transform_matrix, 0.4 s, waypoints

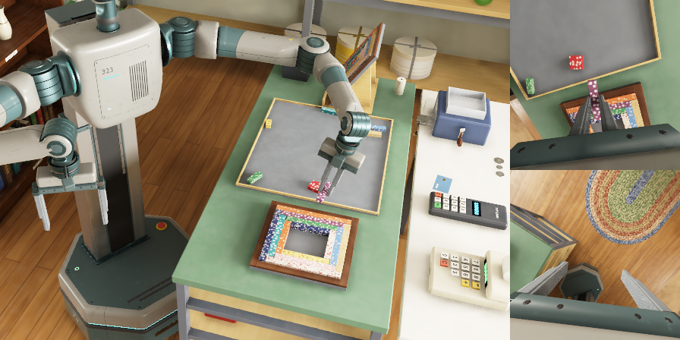R 491 -361 271, -1 0 -100, -47 -88 0, 128. L 656 375 100, -14 -17 -98, 89 40 -20, 18. Base. Camera 1557 -725 1341, -57 51 -64, 64 77 4
right matrix: 0.885 -0.466 -0.006 0.491 -0.466 -0.885 -0.002 -0.361 -0.005 0.005 -1.000 0.271; gripper: 0.128
left matrix: -0.428 0.893 -0.138 0.656 0.899 0.405 -0.167 0.375 -0.093 -0.195 -0.976 0.100; gripper: 0.018
base: 0.000 0.000 0.000

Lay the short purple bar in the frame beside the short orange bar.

right matrix: 0.885 -0.466 -0.007 0.491 -0.466 -0.885 0.000 -0.361 -0.006 0.004 -1.000 0.271
left matrix: -0.562 0.805 -0.189 0.691 0.822 0.517 -0.238 0.236 -0.094 -0.290 -0.953 0.085; gripper: 0.000
